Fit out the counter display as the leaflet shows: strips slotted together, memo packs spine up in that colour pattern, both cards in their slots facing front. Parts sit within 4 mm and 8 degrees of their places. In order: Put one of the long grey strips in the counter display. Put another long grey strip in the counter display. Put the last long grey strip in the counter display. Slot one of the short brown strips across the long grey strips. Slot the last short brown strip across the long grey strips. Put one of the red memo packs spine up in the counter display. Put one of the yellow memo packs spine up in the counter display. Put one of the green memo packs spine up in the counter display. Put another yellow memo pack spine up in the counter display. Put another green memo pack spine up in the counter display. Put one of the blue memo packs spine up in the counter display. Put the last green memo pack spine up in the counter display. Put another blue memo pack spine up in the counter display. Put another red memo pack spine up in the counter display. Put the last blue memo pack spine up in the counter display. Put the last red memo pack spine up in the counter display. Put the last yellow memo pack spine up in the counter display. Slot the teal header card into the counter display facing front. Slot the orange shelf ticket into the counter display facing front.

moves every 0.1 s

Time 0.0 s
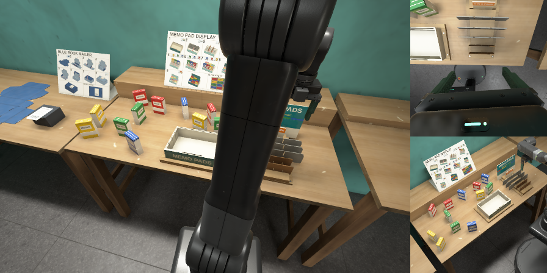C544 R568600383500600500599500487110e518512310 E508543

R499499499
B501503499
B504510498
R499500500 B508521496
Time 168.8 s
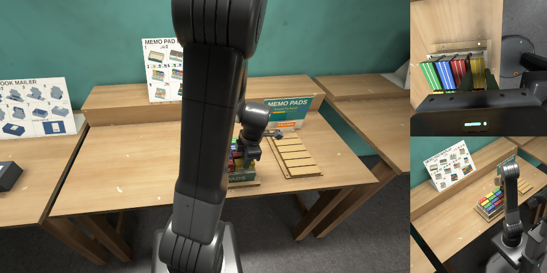C545 R537648367499600505512505401030e505515321 E494544

hold
hold
R500499499501500500510
hold
R500492499
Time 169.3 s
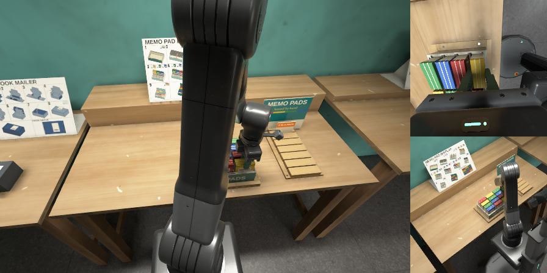C545 R537648367499600505512505401030e505515321 E494544

R500479500
R502470504
R507468512499500500492
R515473523
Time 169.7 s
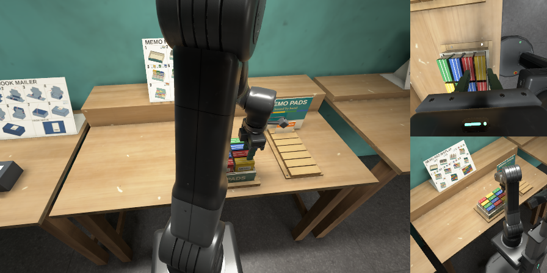C545 R539636371499600505512505401040e503512314 E494544

R523482533
R527488540499500500500
R529490543
R529490544
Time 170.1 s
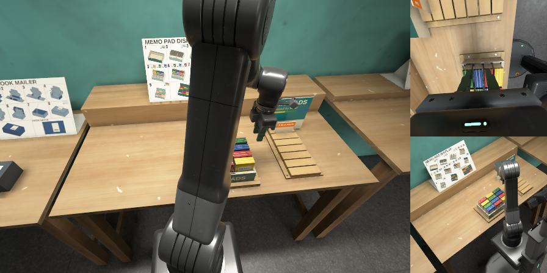C545 R551631388499600503512503401032e508516323 E494544

R529489544500500500500
R529489543499500499500
R530489543
R529489543
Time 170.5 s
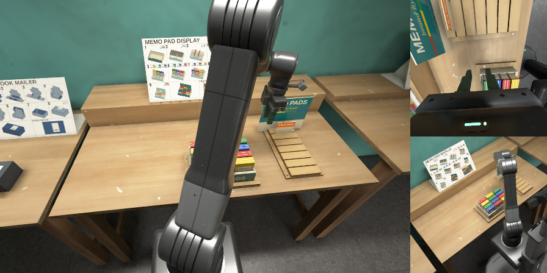C545 R564626407499600502512502401032e515524337 E494544

R529489543500500500500
R527489541
R525490537500500499500
R520492529500500499500
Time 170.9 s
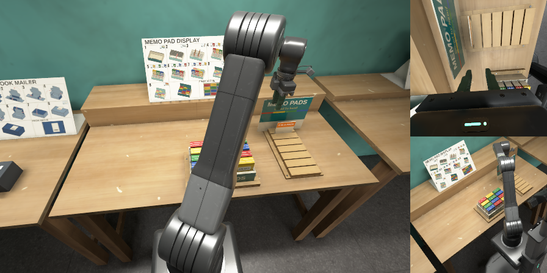C545 R575622425500600501512501401032e523534351 E494544

R514494520
R512496518500500500500
R514497521
R516499524
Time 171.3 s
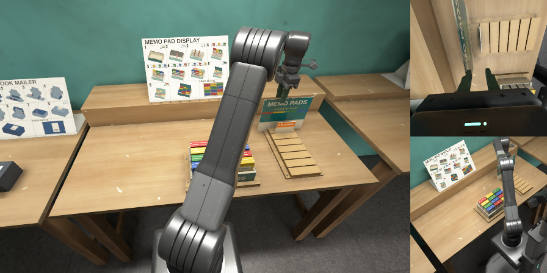C545 R581621434499600500512500401032e527543359 E494544

R516499524
R512498518500500499500
R505498508
R499498501500500500500
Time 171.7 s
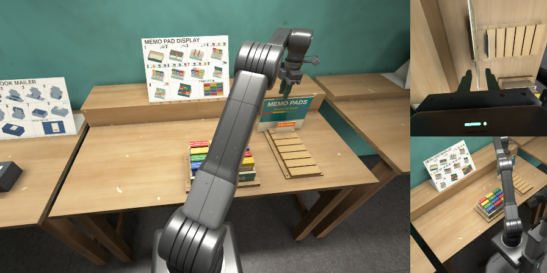C545 R585620440500600500512500401032e531552365 E494544

hold
hold
R499508499
R499517499
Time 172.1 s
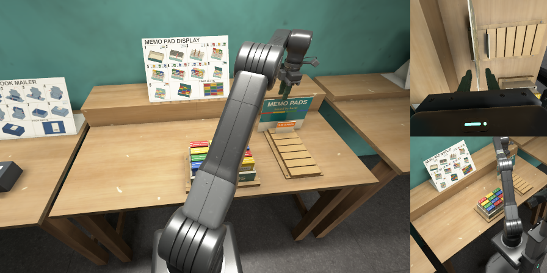C545 R585623441500600500512500401032e531553366 E494544

R499523499
R499522499
R499514499
hold
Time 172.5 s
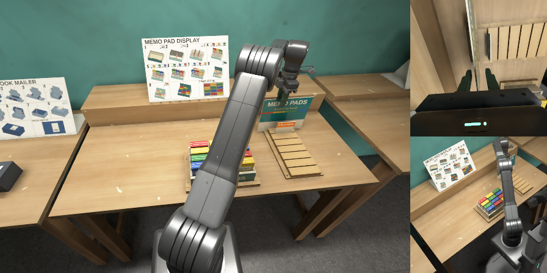C545 R585631441500600500512500401032e532554367 E494544

hold
R499498498500500500468
hold
hold
hold
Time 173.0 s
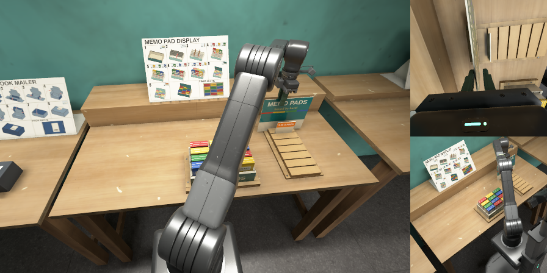C545 R585631440500600500512500401009e532554367 E494544

hold
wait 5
R499498498
hold
hold
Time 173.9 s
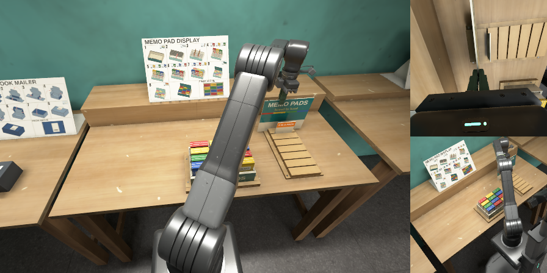C545 R585630440499600500512500401002e532554367 E494544

hold
R499486499
R496474498
R486469497500500499500
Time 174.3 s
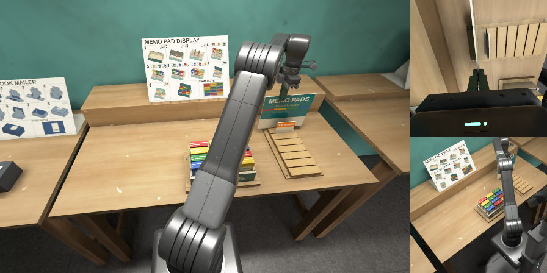C545 R584624440500600500512500401002e531553366 E494544

R473473497499500499500
R459477496498500499500
R451482495498500499500
R447484494498500499500
